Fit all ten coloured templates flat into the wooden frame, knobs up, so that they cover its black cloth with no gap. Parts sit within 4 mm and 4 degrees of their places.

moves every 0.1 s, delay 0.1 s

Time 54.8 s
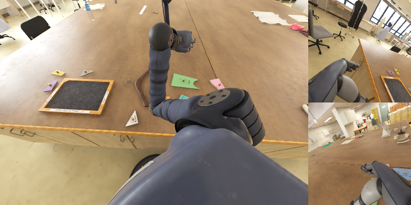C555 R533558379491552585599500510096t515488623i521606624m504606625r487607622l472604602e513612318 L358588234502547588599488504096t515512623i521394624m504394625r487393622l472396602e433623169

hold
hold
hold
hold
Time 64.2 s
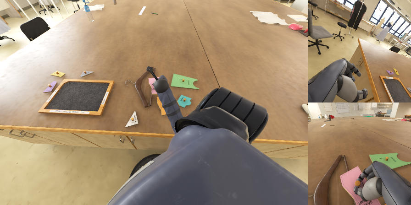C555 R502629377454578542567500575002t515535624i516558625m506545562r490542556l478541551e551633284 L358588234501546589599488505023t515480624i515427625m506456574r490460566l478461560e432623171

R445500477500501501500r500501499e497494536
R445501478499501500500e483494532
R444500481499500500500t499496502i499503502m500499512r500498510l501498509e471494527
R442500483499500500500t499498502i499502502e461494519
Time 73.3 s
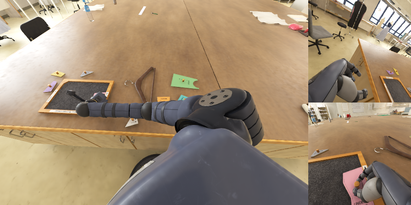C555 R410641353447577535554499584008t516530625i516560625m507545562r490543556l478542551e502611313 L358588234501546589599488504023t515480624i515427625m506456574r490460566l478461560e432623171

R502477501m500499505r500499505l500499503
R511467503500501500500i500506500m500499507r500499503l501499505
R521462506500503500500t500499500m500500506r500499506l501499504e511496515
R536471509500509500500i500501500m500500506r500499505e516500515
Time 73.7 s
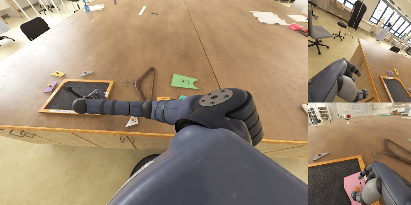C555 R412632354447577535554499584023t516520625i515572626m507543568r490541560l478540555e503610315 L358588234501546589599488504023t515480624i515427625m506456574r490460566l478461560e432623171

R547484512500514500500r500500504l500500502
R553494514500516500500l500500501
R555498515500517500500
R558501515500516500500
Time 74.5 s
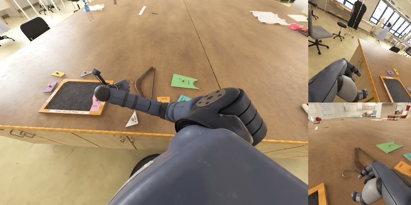C555 R456623366464577552582500557024t516520625i515573626m507543574r490540566l479539559e524620316 L358588234501546589599488504023t515480624i515427625m506456574r490460566l478461560e432623171

R561501517501516499500e521514479
R562501517501515499500e521511484
R561501516500515499500e522508488
R561501516500516499500e521505492
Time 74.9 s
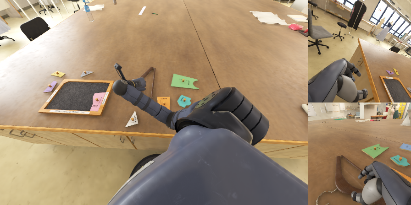C555 R482623373476577559593500538024t516520625i515573626m507543574r490540566l479539559e534626307 L358588234502546589599488504023t515480624i515427625m506456574r490460566l478461560e432623171

R561500517501516500500e516505489
R560500517501515500500e513505489
R560500516500515499500e509504490
R560500516500515499500e508503493
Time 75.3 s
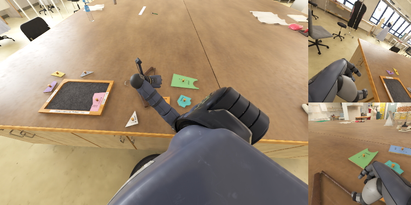C555 R509623381489577563599500517024t516520625i515573626m507543574r490540566l479539559e541629303 L358588234501546589599488504023t515480624i515427625m506456574r490460566l478461560e432623171

R560500516500515500500e509501497
R560500517501515500500e504500499
R561500517500515499500e505499503
R560501517500515499500e500498506
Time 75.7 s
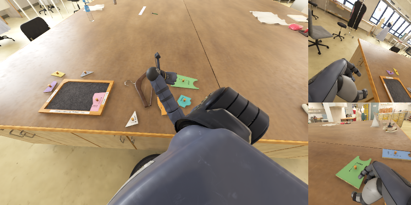C555 R539623389505577564600500492024t516520625i515573626m507543574r490540566l479539559e545629301 L358588234501546589599488504023t515480624i515427625m506456574r490460566l478461560e432623171

R560500518501515499500e497497510
R559500517500515500500e493495513
R560500517500515500500e500493518
R560500517500515499500e510490522
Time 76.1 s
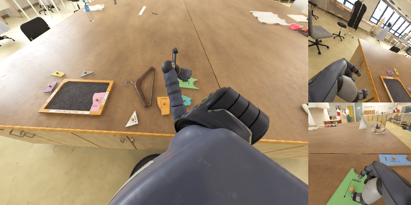C555 R565623396519577561596500471024t516520625i515573626m507543574r490540566l479539559e544627307 L358588234501546589599488504023t515480624i515427625m506456574r490460566l478461560e432623171

R560500518500515499500e516488525
R559500518501515500500e517485527
R556500517501515500500e516483528
R550502514500513500500e516483524
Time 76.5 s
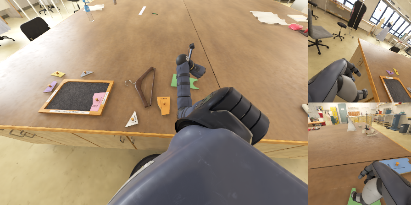C555 R591623404532577556587500450024t516520625i515573626m507543574r490540566l479539559e551621319 L358588234501546589599488504023t515480624i515427625m506456574r490460566l478461560e432623171

R542505512500509500500
R528509508
R515510505
R506507502500501499500
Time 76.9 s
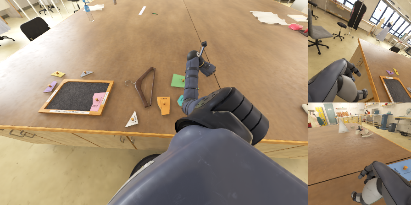C555 R607626408537577552581500441024t516520625i515573626m507543574r490540566l479539559e556617323 L358588234501546589599488504023t515480624i515427625m506456574r490460566l478461560e432623171

hold
R499500500500500500500
hold
hold
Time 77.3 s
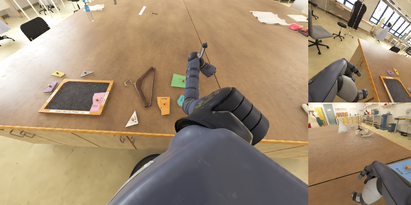C555 R608627408538577551580500441024t516520625i515573626m507543574r490540566l479539559e556617324 L358588234501546589599488504023t515480624i515427625m506456574r490460566l478461560e432623171

B500500506
B500500517
B500500529
R498500500 L499500498 B500500540
B500500551
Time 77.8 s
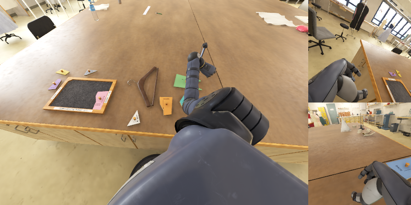C555 R608627408538577551580500441024t516520625i515573626m507543574r490540566l479539559e554617324 L358588234501546589599488504023t515480624i515427625m506456574r490460566l478461560e433623170

R498500501 B500500560
L500500499 B500500566
B500500572
L500500499 B500500576
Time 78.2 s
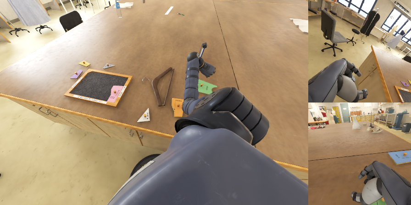C555 R608627409538577551581500441024t516520625i515573626m507543574r490540566l479539559e555617324 L358588234501546589599488505023t515480624i515427625m506456574r490460566l478461560e432623171

B500500578
B499500578
R500499500 B499500576
B500500573
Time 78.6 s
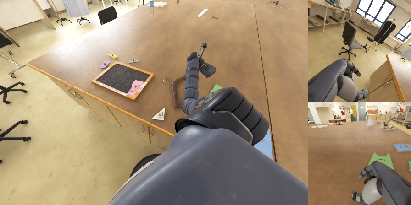C555 R608627408538577551580500441024t516520625i515573626m507543574r490540566l479539559e556617324 L358588234501546589599488504023t515480624i515427625m506456574r490460566l478461560e432623171

B500500567
B500500560
B500500551
R501500499 L501500501 B500500541
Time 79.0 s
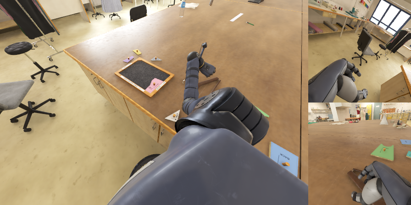C555 R608627409538577551580500441024t516520625i515573626m507543574r490540566l479539559e554616325 L358588234501546589599488504023t515480624i515427625m506456574r490460566l478461560e433623170

R501501499 B500500530
R502501499 B500500518
hold
R502500500 L501499501 B506500500
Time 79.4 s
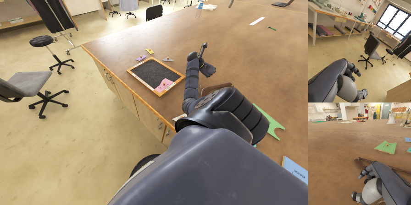C555 R608627408538577551580500441024t516520625i515573626m507543574r490540566l479539559e556617324 L358588234501546589599488504023t515480624i515427625m506456574r490460566l478461560e432623171

B518500499
L498501502 B530500499
B540500498
L497502503 B549500498
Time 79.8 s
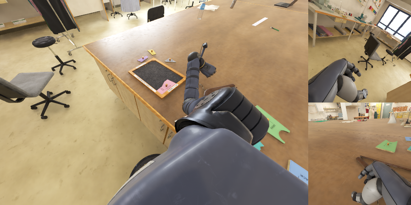C555 R608627408538577552581500441024t516520625i515573626m507543574r490540566l479539559e554617326 L358588234501546589599488505023t515480624i515427625m506456574r490460566l478461560e430623174

B557500498
B562500499
B565500499
B566500499
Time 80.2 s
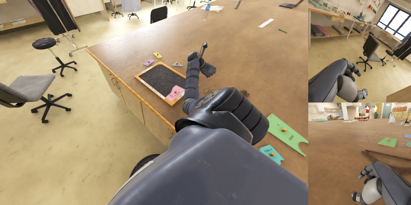C555 R608627408538577551581500441024t516520625i515573626m507543574r490540566l479539559e553617326 L358588234501546589599488505023t515480624i515427625m506456574r490460566l478461560e429623174

B564500500
B560500500
B554500500
B545500500
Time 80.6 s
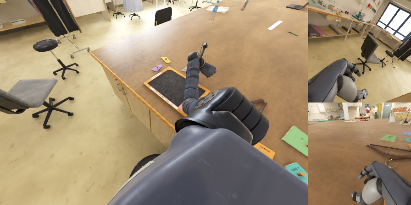C555 R608627408538577551580500441024t516520625i515573626m507543574r490540566l479539559e554617325 L358588234502547588599488504023t515480624i515427625m506456574r490460566l478461560e430623173

B535500500
B525500500
B513500500
B503500498
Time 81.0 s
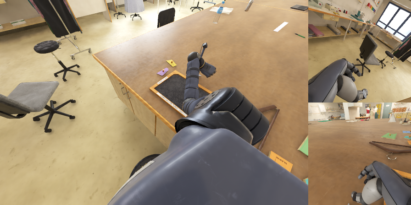C555 R608627408538577551580499441024t516520625i515573626m507543574r490540566l479539559e556617323 L358588234502547588599488504023t515480624i515427625m506456574r490460566l478461560e432623171

B499500493
B499500485
B500500476
R500501500 B500500468
